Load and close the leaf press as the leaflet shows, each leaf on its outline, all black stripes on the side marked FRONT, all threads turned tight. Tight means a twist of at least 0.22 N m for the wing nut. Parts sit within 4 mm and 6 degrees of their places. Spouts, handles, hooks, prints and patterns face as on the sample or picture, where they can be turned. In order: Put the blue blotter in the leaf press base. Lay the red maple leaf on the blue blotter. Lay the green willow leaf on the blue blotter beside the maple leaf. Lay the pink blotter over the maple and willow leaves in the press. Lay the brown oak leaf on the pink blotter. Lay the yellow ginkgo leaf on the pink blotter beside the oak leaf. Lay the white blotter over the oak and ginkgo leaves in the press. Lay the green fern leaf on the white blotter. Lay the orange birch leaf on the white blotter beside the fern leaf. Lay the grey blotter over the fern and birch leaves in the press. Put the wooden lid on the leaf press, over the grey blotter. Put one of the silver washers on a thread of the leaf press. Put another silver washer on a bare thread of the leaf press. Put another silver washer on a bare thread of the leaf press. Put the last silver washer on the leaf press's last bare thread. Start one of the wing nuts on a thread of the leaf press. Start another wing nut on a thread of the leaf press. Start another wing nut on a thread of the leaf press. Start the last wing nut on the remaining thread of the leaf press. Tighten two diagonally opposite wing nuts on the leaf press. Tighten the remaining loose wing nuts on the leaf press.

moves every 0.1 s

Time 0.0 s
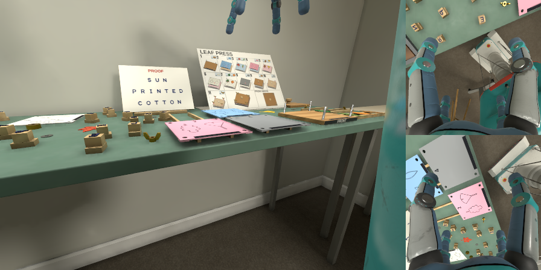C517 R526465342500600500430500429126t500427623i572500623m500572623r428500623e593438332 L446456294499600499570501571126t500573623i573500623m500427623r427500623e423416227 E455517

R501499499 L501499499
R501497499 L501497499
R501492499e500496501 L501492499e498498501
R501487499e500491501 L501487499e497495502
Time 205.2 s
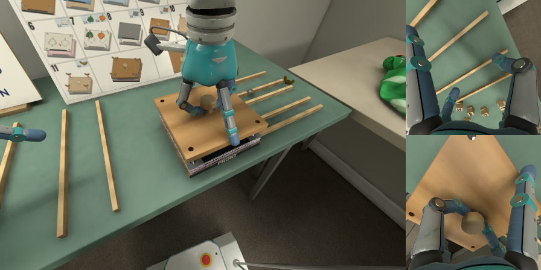C550 R500549311500600500588500547015t500485611i586500617m500513612r414500617e572495322 L427541272500600500560500420076t500545623i593500611m500456623r405500610e367465237 E480550

Li502500498
Li502500498
R501499500 Li502500498
R502500501 Li502500498
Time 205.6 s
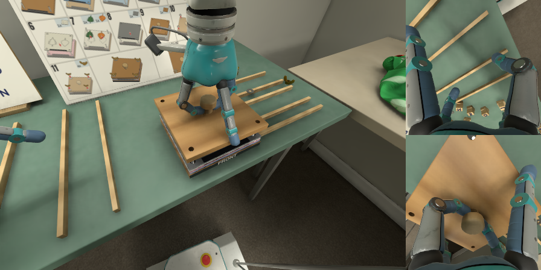C550 R500549312500600500588500547015t500485611i586500617m500513612r414500617e573495322 L427541272500600500560500420076t500545623i592500613m500456623r405500610e367465237 E480550

R502500500 Li502500498
R501500499 Li502500498
R500502499
R500503499
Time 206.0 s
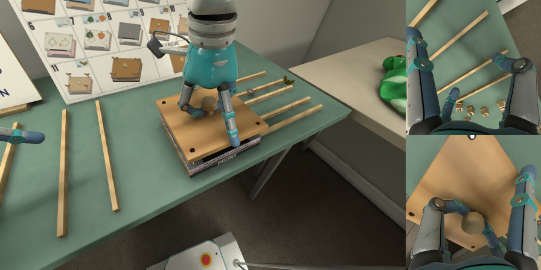C550 R501550312500600500588500547015t500485611i586500617m500513612r414500617e573495321 L427541272500600500560500420076t500545623i590500614m500456623r405500610e367465237 E480550

R500504499 Li504500497
R500504499
R500504499
R500503500 Li503500497
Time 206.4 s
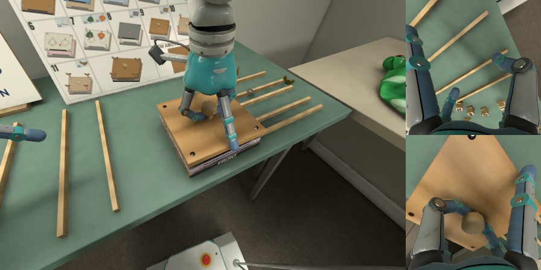C550 R500553312500600500588500547015t500485611i586500617m500513612r414500617e573496321 L427541272500600500560500420076t500545623i593500611m500456623r405500610e367465237 E480550

R501503500 Li503500497
R501504499 Li503500497
R500504499 Li502500498
R500503499
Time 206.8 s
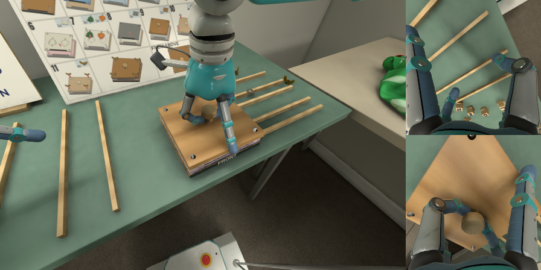C550 R500555312500600500588500547015t500485611i586500617m500513612r414500617e573497320 L427541272500600500560500420076t500545623i592500612m500456623r405500610e367465237 E480550

hold
Li502500498
Li502500498
Li502500498
hold
R500499499t500502498i503500498m500496497
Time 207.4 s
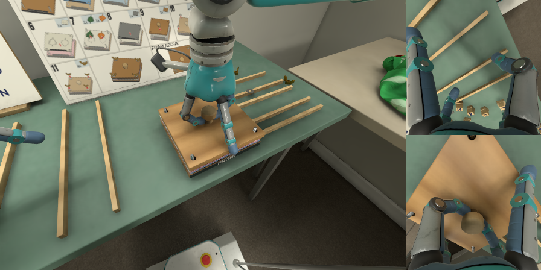C550 R501556312500600500588500547015t500485611i586500617m500513612r414500617e573498320 L427541272500600500560500420076t500545623i590500614m500456623r405500610e367465237 E480550

Rt500501499i501500500m500499499r499500500 Li504500497
Rt500499500m500501500
Rt500498500m500502500
Rt500496500i499500501m500503500 Li503500497
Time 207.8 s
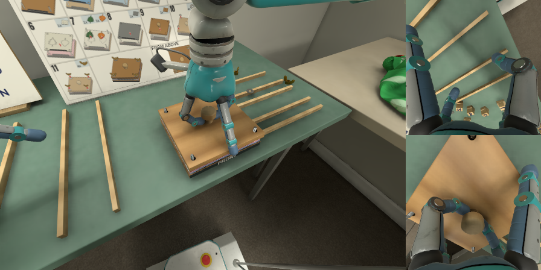C550 R500556312500600500588500547018t500483612i586500617m500514612r414500617e573498320 L427541272500600500560500420076t500545623i593500611m500456623r405500610e367465237 E480550

Rt500495500i498500501m500505500r501500501 Li503500497
Rt500489500i505500497m500513499r495500497 Li503500497
Rt500489501i507500494m500514500r493500495 Li502500498
Ri509500493r495500496
